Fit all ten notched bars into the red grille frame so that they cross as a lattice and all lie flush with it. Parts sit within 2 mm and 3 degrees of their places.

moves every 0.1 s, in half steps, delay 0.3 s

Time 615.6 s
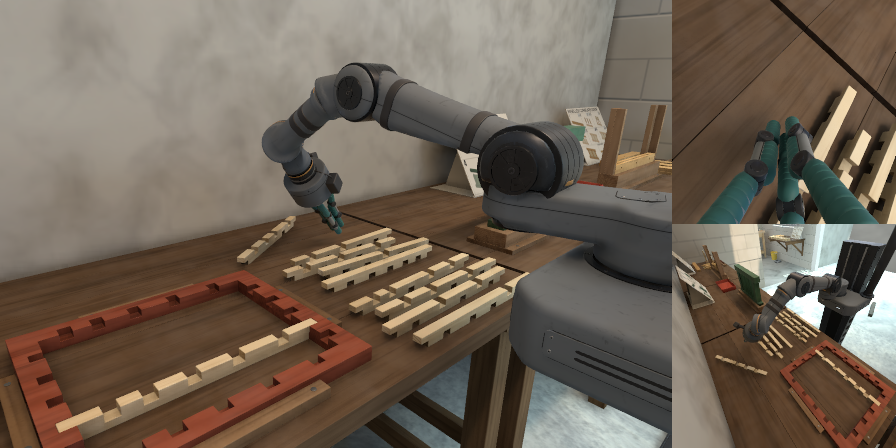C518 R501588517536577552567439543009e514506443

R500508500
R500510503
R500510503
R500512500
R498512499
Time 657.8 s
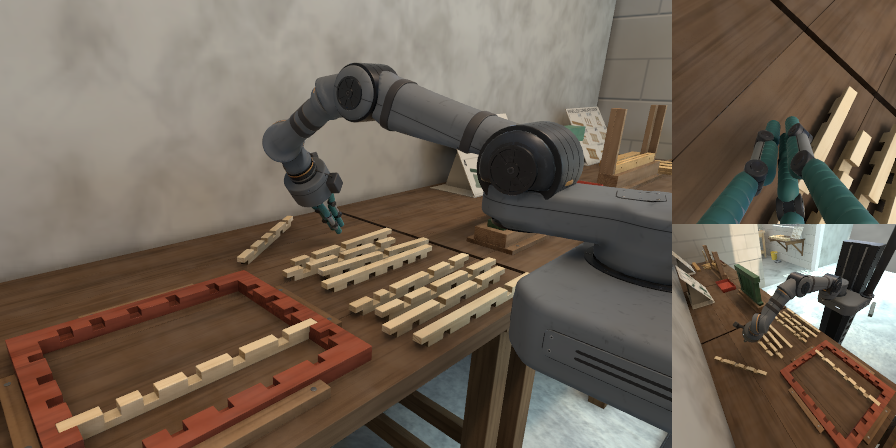C518 R501588517536577552567440543009e514506443

R500504500
R500508500
R500512500
R500512500
R500512500
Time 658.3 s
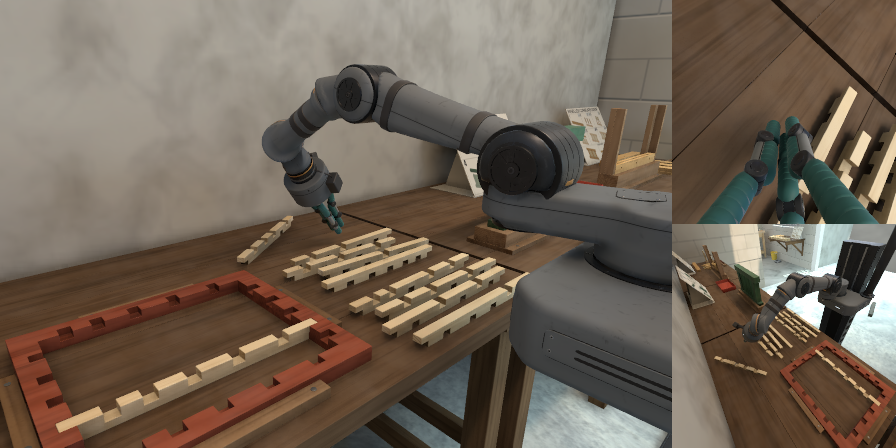C518 R501588517536578552567440544009e514506443

R500510500
R500506500
hold
hold
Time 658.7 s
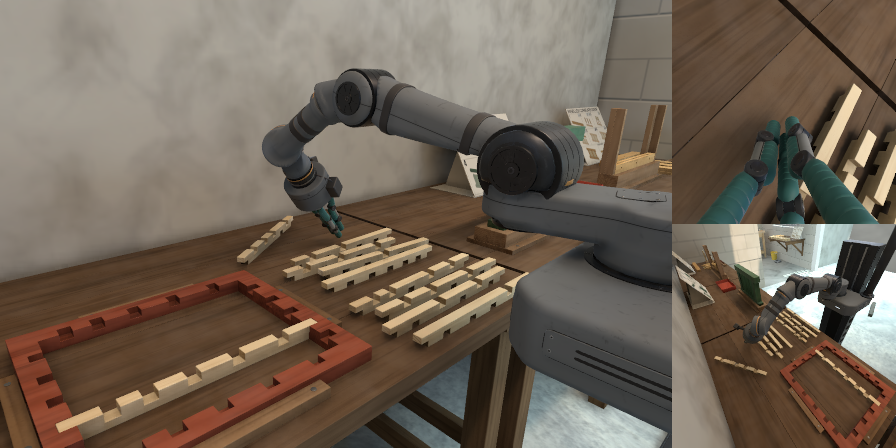C518 R501591517536577552567440544009e514508443

R500500500500500500522
hold
hold
hold
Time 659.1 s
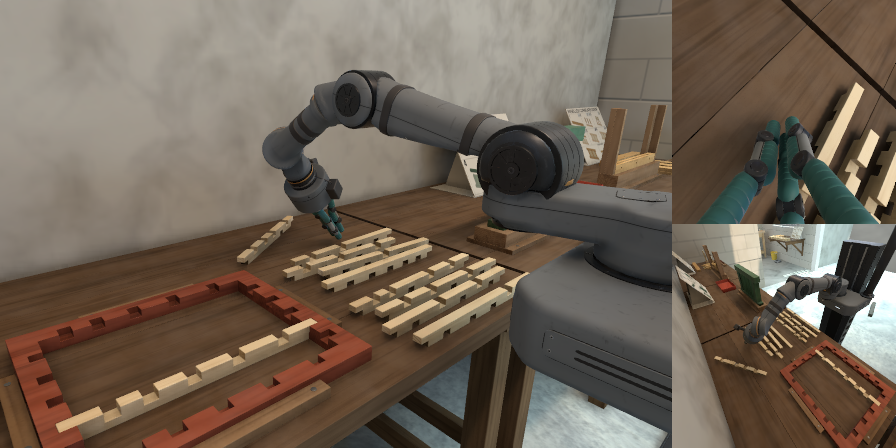C518 R501592517536578552567440544009e514508443

hold
hold
hold
hold
